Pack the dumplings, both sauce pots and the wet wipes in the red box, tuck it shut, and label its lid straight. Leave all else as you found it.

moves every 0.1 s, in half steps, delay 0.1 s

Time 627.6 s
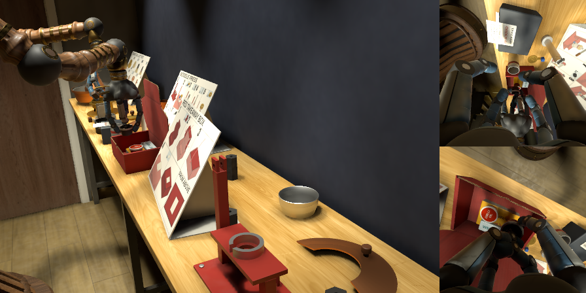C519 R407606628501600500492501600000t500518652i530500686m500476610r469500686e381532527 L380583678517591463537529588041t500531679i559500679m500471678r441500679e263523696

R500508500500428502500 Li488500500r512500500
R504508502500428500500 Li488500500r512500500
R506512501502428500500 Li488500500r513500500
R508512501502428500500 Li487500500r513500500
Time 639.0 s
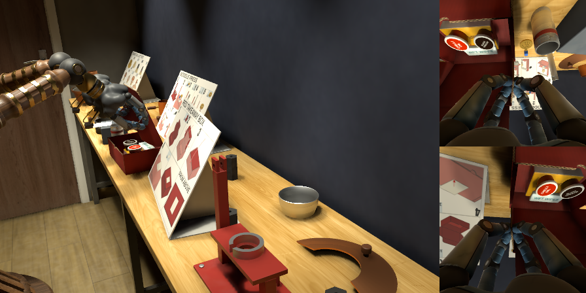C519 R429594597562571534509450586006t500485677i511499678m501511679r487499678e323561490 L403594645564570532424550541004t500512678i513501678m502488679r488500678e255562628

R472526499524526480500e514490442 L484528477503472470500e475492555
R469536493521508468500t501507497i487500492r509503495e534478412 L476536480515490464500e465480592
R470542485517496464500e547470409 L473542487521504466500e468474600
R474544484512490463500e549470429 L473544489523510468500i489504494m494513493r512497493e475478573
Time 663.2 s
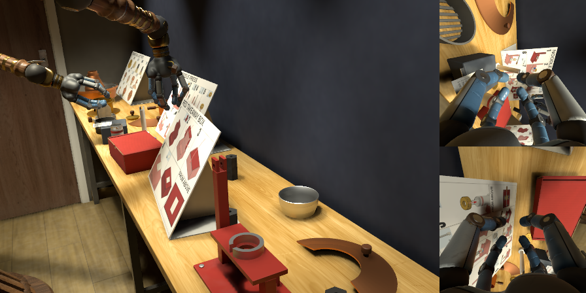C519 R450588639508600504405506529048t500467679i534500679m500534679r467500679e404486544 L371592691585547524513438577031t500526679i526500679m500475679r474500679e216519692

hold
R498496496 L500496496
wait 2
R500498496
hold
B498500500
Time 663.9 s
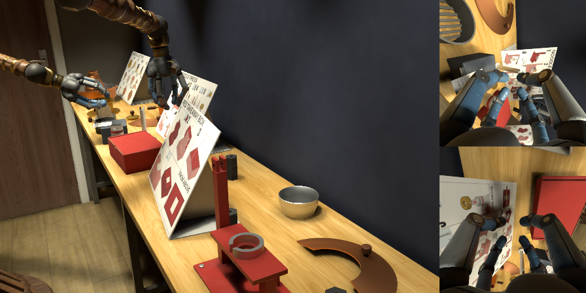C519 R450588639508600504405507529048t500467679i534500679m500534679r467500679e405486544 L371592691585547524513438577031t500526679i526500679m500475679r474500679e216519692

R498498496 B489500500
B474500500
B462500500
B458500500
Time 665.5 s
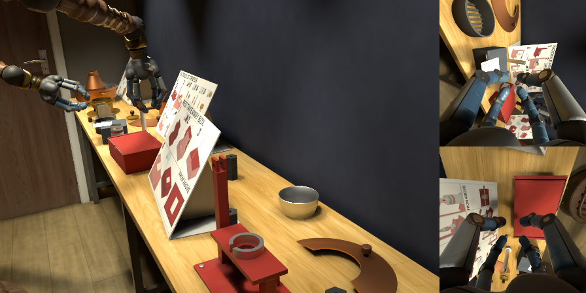C519 R431587629508600504405507529048t500467679i534500679m500534679r467500679e387486535 L353591682585546524512438577031t500526679i526500679m500475679r474500679e198519684

L471498489
L446506481
L446544483
L462580486e483544451
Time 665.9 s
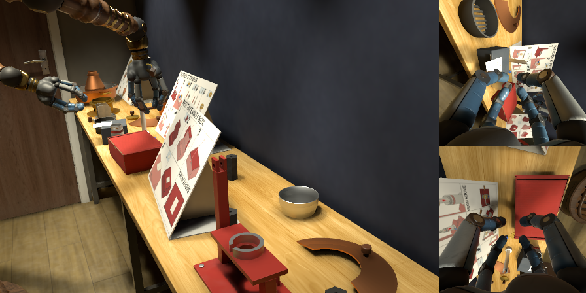C519 R432588630508600504405506529048t500467679i534500679m500534679r467500679e387486535 L350592681585547524513438577031t500526679i526500679m500475679r474500679e193519681

L483580492e507538467
L496560496500500502500e519522488
L498532498e516508500
R498498496 L498510496e511502505
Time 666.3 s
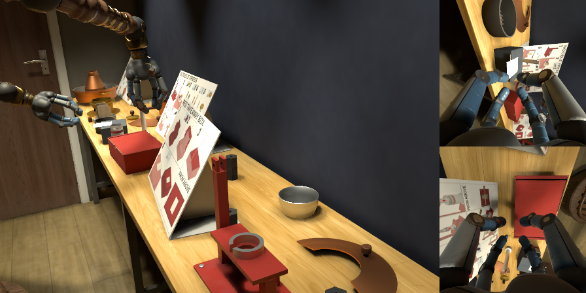C519 R432588630508600504405507529048t500467679i534500679m500534679r467500679e387486535 L343608679585547524513438577031t500526679i526500679m500475679r474500679e191526673

Le507498507
hold
hold
hold
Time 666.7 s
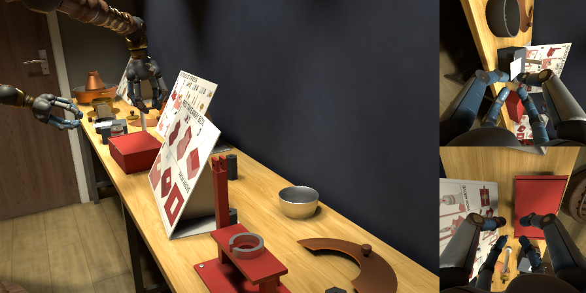C519 R432588630508600504405507529048t500467679i534500679m500534679r467500679e387486535 L343610679585547524513438577031t500526679i526500679m500475679r474500679e192527673

L519510504
L535520511
L543528512
L543528510500502500500
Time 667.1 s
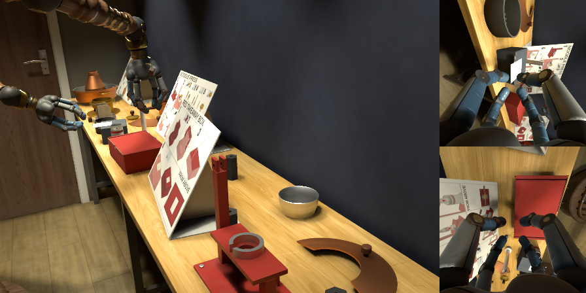C519 R432588630508600504405507529048t500467679i534500679m500534679r467500679e387486535 L347612680585547524513438577031t500526679i526500679m500475679r474500679e196529673

L529526505
L514522503
L512510503
L518500502
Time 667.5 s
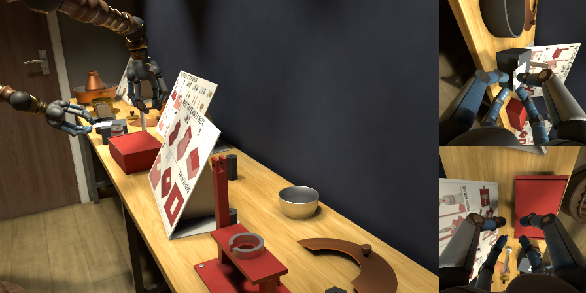C519 R432588630508600504405506529048t500467679i534500679m500534679r467500679e387486535 L354618682585547523514438577031t500526679i526500679m500475679r474500679e203533672

L520498502
L520498504
L512496503
hold
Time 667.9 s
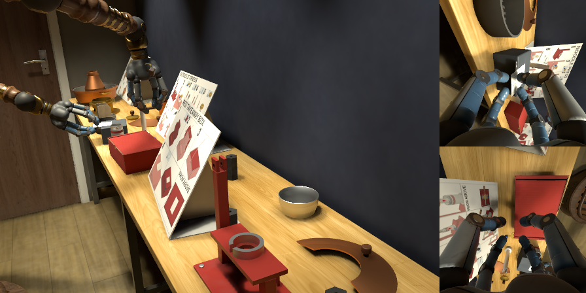C519 R432588630508600504405506529048t500467679i534500679m500534679r467500679e387486535 L358619684585547523514438577031t500526679i526500679m500475679r474500679e208534673

hold
hold
hold
hold
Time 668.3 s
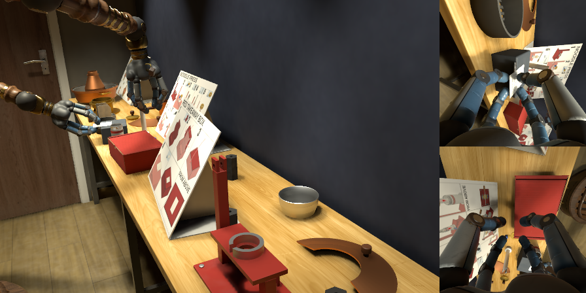C519 R432588630508600504405507529048t500467679i534500679m500534679r467500679e387486535 L359618684585547523514438577031t500526679i526500679m500475679r474500679e208534673

Lt500495500i495500500m500505500r505500500
hold
Lt500495500i494500500m500505500r506500500
Lt500495500i494500500m500506500r506500500
Lt500495500i494500500m500506500r506500500
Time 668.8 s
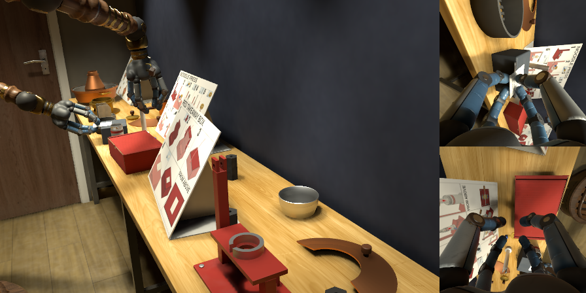C519 R432588630508600504405506529048t500467679i534500679m500534679r467500679e387486535 L359619684585547523514438577022t500521679i521500679m500479679r479500679e208534673

Lt500495500i494500499m500506499r506500499
Lt500495500i493500499m500506499r503500499
Lt500495500i494500500m500506500r501500499
Lt500500499i494500500
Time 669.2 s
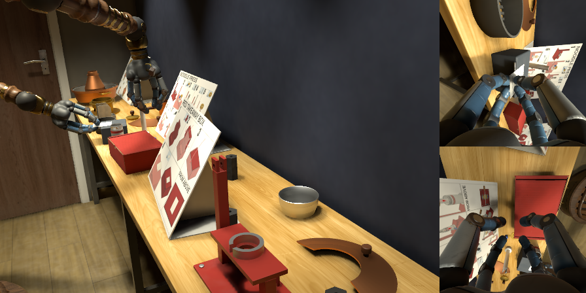C519 R432588630508600504405506529048t500467679i534500679m500534679r467500679e387486535 L359618684585547523514438577010t500515679i514500679m500485679r484500679e208534673

Lt500497498i496500497m500504497r505499498
Lt500493496i492500494m500507494r509500496
Lt500490495i489500492m500511492r513500493
Lr511499494
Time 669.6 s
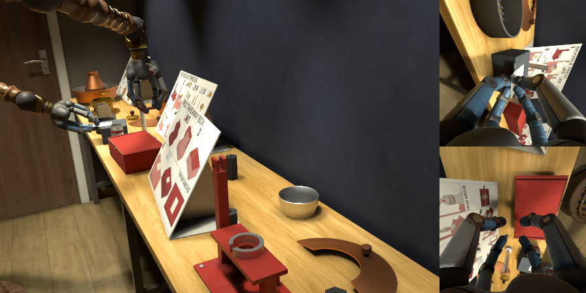C519 R432588630508600504405506529048t500467679i534500679m500534679r467500679e387486535 L359618684585547523514438577006t500514679i511500679m500488678r486501678e208534673

Lt500492496
Lm501509495
hold
hold
L498490496
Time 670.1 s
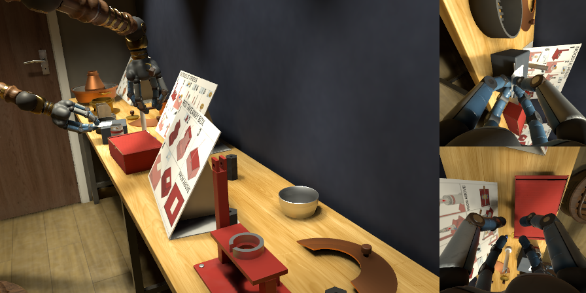C519 R432588630508600504405506529048t500467679i534500679m500534679r467500679e387486535 L359618684585547523513438577004t500513679i510500678m499489677r487501678e208534673

L498476496
L498466496500500500500
L495460494t500494497i492500496m501508496r506499497
L491452495t500496498i494500497m501506497r504499498
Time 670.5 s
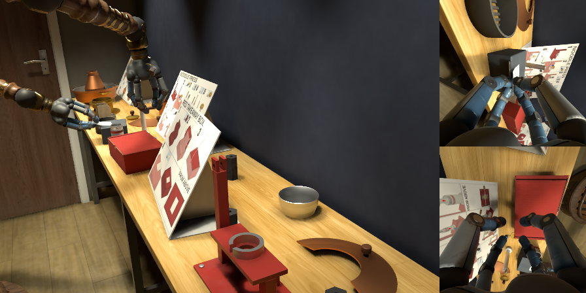C519 R432588630508600504405506529048t500467679i534500679m500534679r467500679e387486535 L359615684585547523514438577003t500512678i510500678m499489677r488501677e207531676

L489444495
L487444495t500495497i493500496m501507496r505500497
L489452495i492500495m501508495r507500496
L493472495t500494496i491500494m501509494r508499495
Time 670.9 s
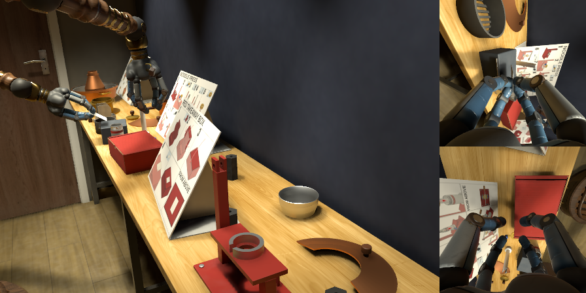C519 R432588630508600504405506529048t500467679i534500679m500534679r467500679e387486535 L357603683585547523513438577004t500512678i510500678m499489678r488501678e205523683

L498490496i492500495m501508495r507499496
Lt500496498i494500497m501506497r505499498
Lt500496498
L500496496
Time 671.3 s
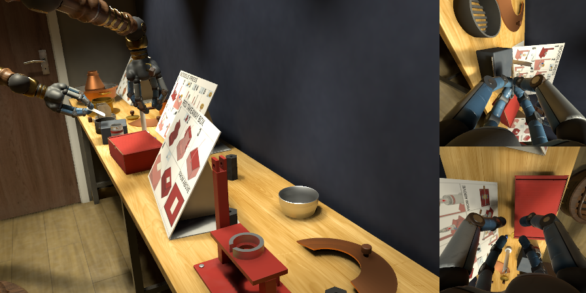C519 R432588630508600504405506529048t500467679i534500679m500534679r467500679e387486535 L356600683585547523513438577004t500512678i510500677m499489677r488501677e204520685

R500504496 L509484485
R504510496500502500500 L525472467500498500500
L550478441500494500500
R500502498 L572488417500490500500e582548480
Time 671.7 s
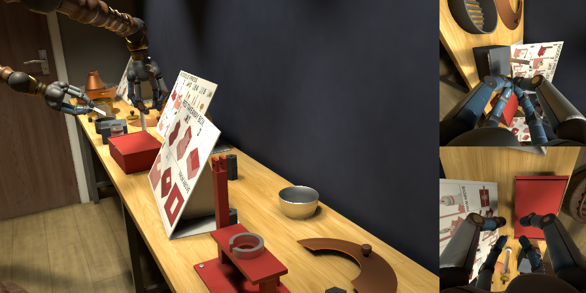C519 R432589629508600504405506530048t500467679i534500679m500534679r467500679e386486535 L358597680585547523513438577004t500512678i511500678m499488678r488501678e207519686

L583496403500490502500t500495497i493500496r506500497e595564464
L583498399502490502500
L581498400502490500500t500494497i492500496m501508496r507499496
L581496402500490500500t500494496i491500494m501509494r508499495
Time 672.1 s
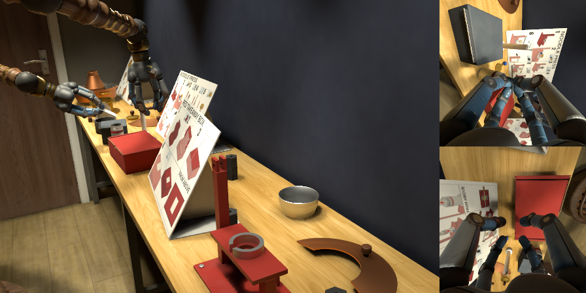C519 R432590630508600504405506530048t500467679i534500679m500534679r467500679e386487536 L376596661583548529509438578004t500512678i511500678m499488678r488501678e226531680

L583498401500490500500t500493496i490500494m501510494
L581498404502490498500e593558408
L572498411502492498500e582550410
L562498419500492498500
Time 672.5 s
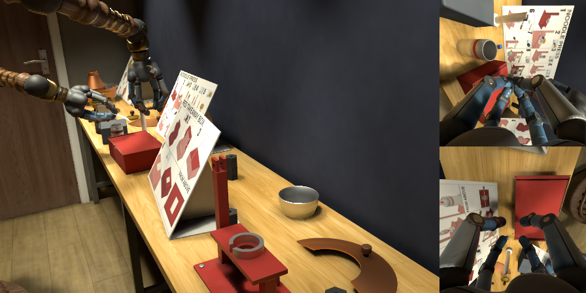C519 R432590630508600504405506530048t500467679i534500679m500534679r467500679e386486536 L394596640581548535503438578003t500512678i510500677m499489677r488501677e246544664

L557502430500494498500e564532419
L550510441502496498500e545532411
L541518450502496498500e533532404
L534524454500496498500e530524415
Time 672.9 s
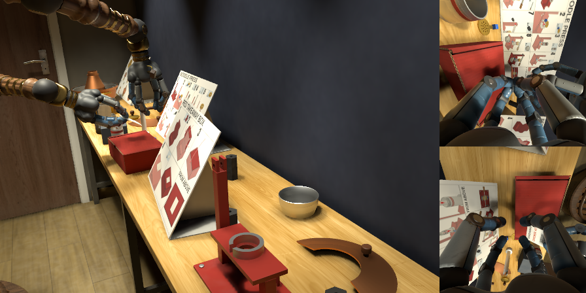C519 R432590630508600504405506530048t500467679i534500679m500534679r467500679e386486536 L407597625579548539499438578003t500512678i510500677m499489677r488501677e259552646

L519536470e521514446
L505544489
L498528502
L496508502t500495497i492500496m501508496r506500497
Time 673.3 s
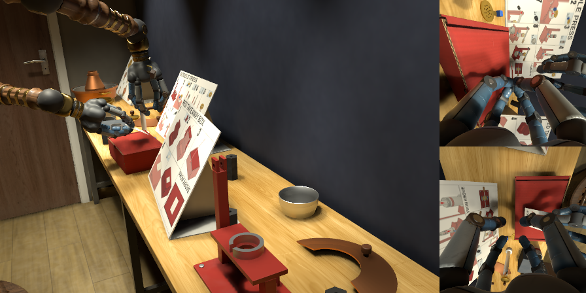C519 R432590629508600504405506530048t500467679i534500679m500534679r467500679e386487536 L412603619578548540498438578003t500512678i510500677m499489677r488501677e263555633

Lt500496498i494500497m501506497r505500498
L498498500
hold
hold
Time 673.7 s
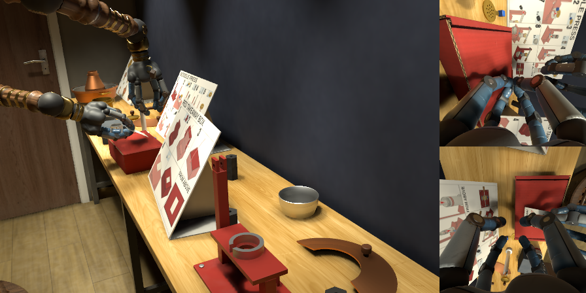C519 R432590630508600504405506530048t500467679i534500679m500534679r467500679e386486536 L412606619579547540497438578004t500512678i511500678m499489677r488501678e262556633

hold
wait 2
R491520495 L496510500502498500500
R487544493 L496522500504498502500
R483560492 L496522498
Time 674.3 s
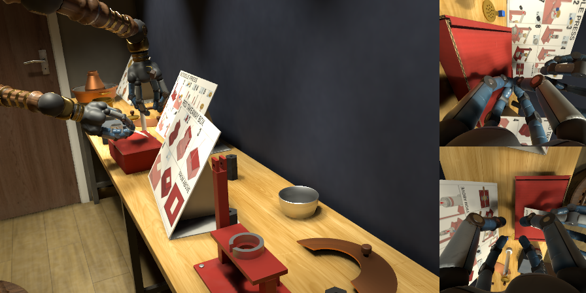C519 R432591629508600504405506530048t500467679i534500679m500534679r467500679e386487536 L412607619578547541497438578004t500512678i511500678m499489677r488501678e263556632

R483560492502498500500 L498516500
R481558490 L498514498
R483550490e483526514 L498512498
R483540492
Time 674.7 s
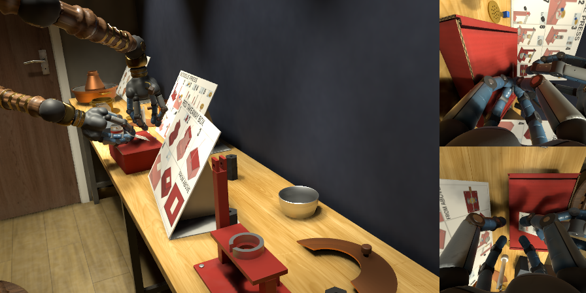C519 R429605628507600504405506529048t500467679i534500679m500534679r467500679e382495536 L412611619578547542497436577004t500512678i511500678m499489677r488501678e264556631

R485530493
R487522493 L496498500
R491518495
R493514495
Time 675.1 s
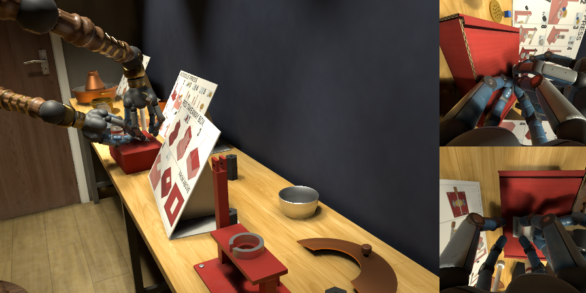C519 R426613626508600504405506529048t500467679i534500679m500534679r467500679e380499537 L412612619578547542497436577004t500512678i511500678m499489677r488501678e264556631

R494512497
R496510496 Lr506499497
Li493500496r506499496
Lt500494496i492500495m500508495r507499495
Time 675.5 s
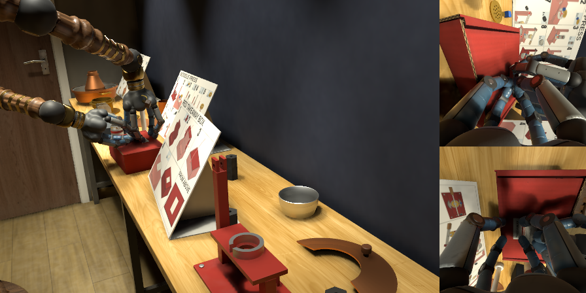C519 R426615626507600504405506529047t500467679i533499678m499533678r467500679e379500537 L412612619578547542497436577004t500512678i511500678m500489678r488501678e264556631

Rm501502502 Lt500495497i493500496m500507496r506499496
Ri502502502 Lt500497499i495500498m500505498r504499498
Lt500499500i499500500m500501500r501500500
Lt500501500i501500500m500499500r499500500
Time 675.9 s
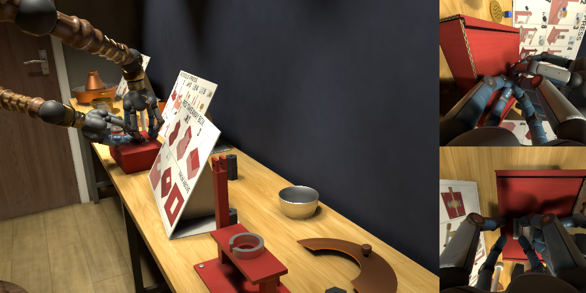C519 R426615626507600504405506529046t500467679i533499678m499533678r467500679e379500537 L412612619578547542497436577004t500512678i511500678m499489677r488501677e264556631

Rm501503502 Lt500502500i503500500m500498500r498500500
Ri503503502m502503502 Lt500504500i505500500m500496500r497500500
hold
Lm500496501
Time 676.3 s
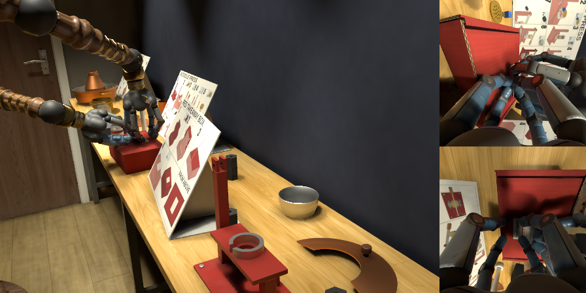C519 R426614626507600504405506529046t500467679i533499678m500533678r467500679e379500538 L412612619578547542497436577008t500515678i514500678m500487677r486501678e264556631

Rm502504502
Ri503503502 Lm499496501
L500498498m499496502
hold
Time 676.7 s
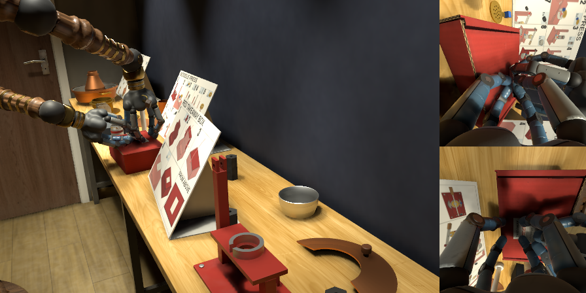C519 R426614626507600504405506529047t500467679i533499679m500533679r467500679e379500538 L412612619578547542497436577012t500517679i516500678m501485677r484501678e264556631

Ri504503502 L500496498m498496502
Rm502504502
Lm498498501
Ri504503502 L498498502m500501500r499499501
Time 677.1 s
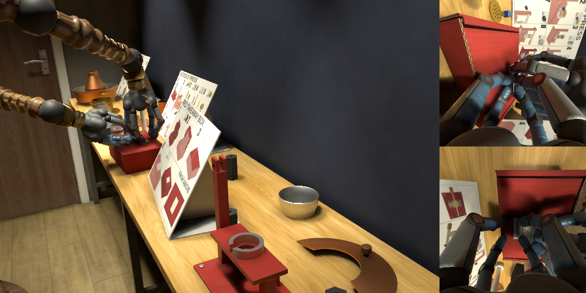C519 R426614626507600504405506529047t500467679i533500679m500533679r467500679e379500538 L412612619578547541497437577015t500517679i517500679m499482679r484501678e264556631

Rm502505502
hold
Lm501500500r499500500
Ri505503502 Li501500500
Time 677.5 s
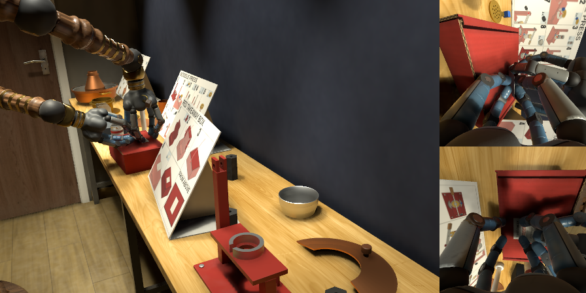C519 R426614626507600504405506529047t500467679i533500679m500533679r467500679e379500538 L412612619578547542497436577014t500517679i517500678m499483679r483500679e264556631

hold
L498498498
hold
L496498498
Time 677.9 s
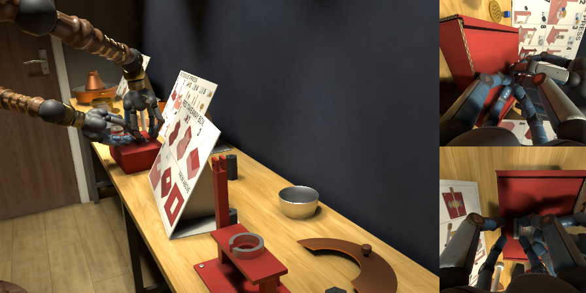C519 R426614626507600504405506529047t500467679i533500679m500534679r467500679e379500538 L412612619578547542497436577015t500517679i517500678m500483679r483500679e264556631

L494498499
L492498497
Ri505503502 L491500495
hold
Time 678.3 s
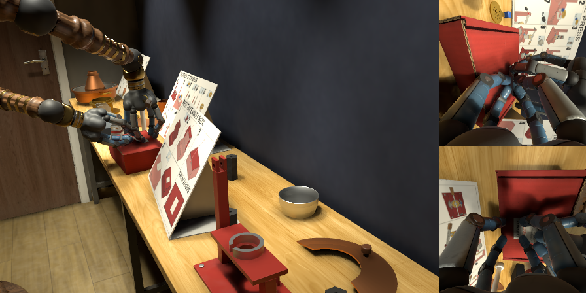C519 R426614626507600504405506529047t500467679i533500679m500534679r467500679e379500538 L411612619578547542497437577015t500517679i518500679m500483679r483500679e263556631

L496498498
Rm501505501
hold
Lt500503500i503500500m500497500r497500500
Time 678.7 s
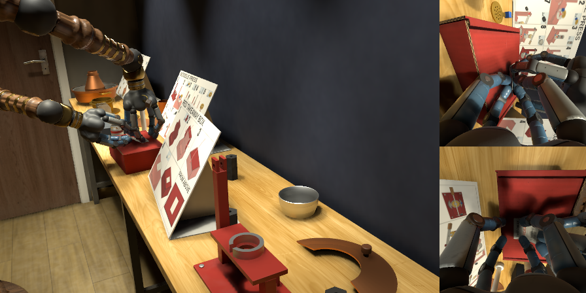C519 R426614626507600504405506529047t500467679i533500679m500534679r467500679e379500538 L410612618578547542497436577015t500517679i518500679m500483679r483500679e262556631

Ri506503502 L489498495
L481498490
Rm502504502 L475496486
Ri506502503 L473496487
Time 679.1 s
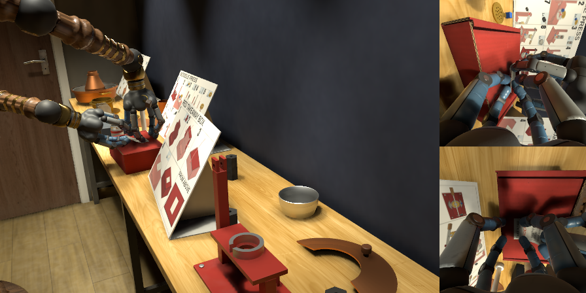C519 R426614626507600504405506529048t500467679i533501678m500534678r467500679e379500538 L409612618578547542497436577019t500519679i520500678m500480679r480500679e260557630

L466490483
Rm501504503 L458482484e470504505
R487508493 L447464491e477492549
R481506490 L436450500e477482573
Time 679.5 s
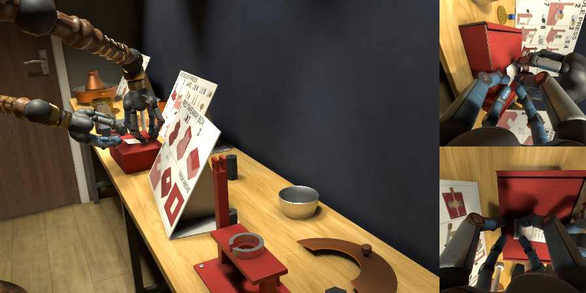C519 R426614626507600504405506529048t500467679i533500678m500534678r467500679e379500538 L402610614578547541497437577020t500520679i520500679m500480679r480500679e253559629

R475506486i507502503 L428448521497500508500
R468506483 L422448546490498517500
R464508481m503506502 L420454566487498527500
R464508481m503506502e506504481 L421460576485500534500
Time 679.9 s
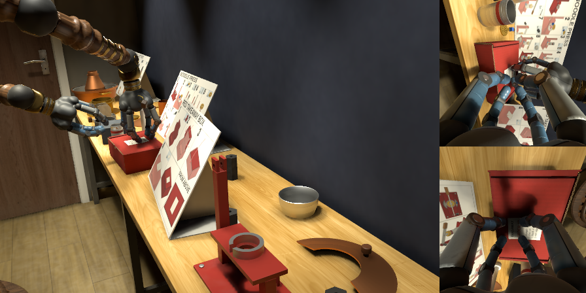C519 R422614624508600504405506529046t500467679i533500679m499533679r467500679e382500532 L385599618575552539500439580020t500520679i520500679m500480679r480500679e245553647

R466508481 L425464580483500534500
R468508481 L431468577483500532500e466460566
R472500483i506501502 L444474562487500527500e474470547
R479486486 L460480544490498521500
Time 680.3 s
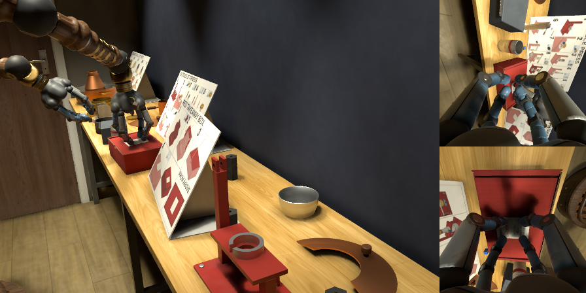C519 R415614621508600504405506530048t500467679i534501679m501534679r467500679e384500526 L368592635561572532514451586021t500520679i520500679m500480679r480500679e236544665

R487466475m500504501 L478486524493498513500
R496450456i498499499m499498499 L493492509499500506500
R499448428i495499498m498496498e531470425 L498498498
R500450400i495499498e531470403
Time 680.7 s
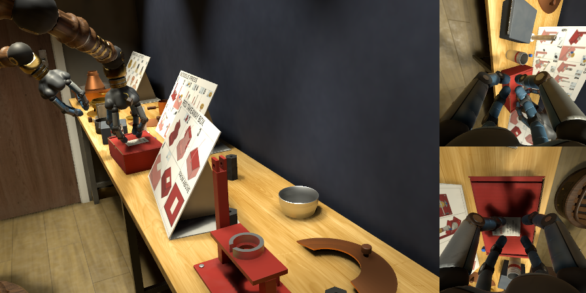C519 R413608616508600504405507529052t500467679i539501681m501538681r467500679e388497517 L363590641554580528518457588021t500520679i520500679m500480679r480500679e233540670

R503452385m499497499e525470389
R503454383
R503456385m500499500
R503456389
